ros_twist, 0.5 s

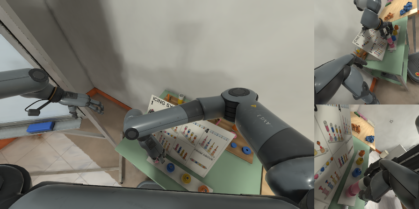R 289 17 140, 0 0 -100, -70 -71 0, 44, tips 17 16 124, 26 77 125, 6 77 125, -13 40 67. L 419 349 253, 0 0 -100, -34 94 0, 96, tips 17 12 122, 29 -106 123, 6 -107 125, -13 -40 66. Base. Camera 125 4 724, 61 3 -79, 5 -100 0

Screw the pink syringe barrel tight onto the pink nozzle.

right_twist: {linear: {x: 0.000, y: -0.002, z: 0.000}, angular: {x: 0.02, y: 0.02, z: 1.71}}
right_gripper: {position: 0.032}
right_thumb: {thumb_x: 0.000, thumb_y: 0.012, thumb_z: 0.000}
right_index: {index_x: -0.002, index_y: -0.016, index_z: -0.002}
right_middle: {middle_x: 0.000, middle_y: -0.011, middle_z: 0.000}
right_ring: {ring_x: 0.000, ring_y: 0.000, ring_z: 0.000}
left_twist: {linear: {x: 0.000, y: 0.000, z: 0.000}, angular: {x: 0.00, y: 0.00, z: 0.00}}
left_gripper: {position: 0.096}
left_thumb: {thumb_x: 0.000, thumb_y: 0.000, thumb_z: 0.000}
left_index: {index_x: 0.000, index_y: 0.000, index_z: 0.000}
left_middle: {middle_x: 0.000, middle_y: 0.000, middle_z: 0.000}
left_ring: {ring_x: 0.000, ring_y: 0.000, ring_z: 0.000}
cmd_vel: {linear: {x: 0.000, y: 0.000}, angular: {z: 0.000}}
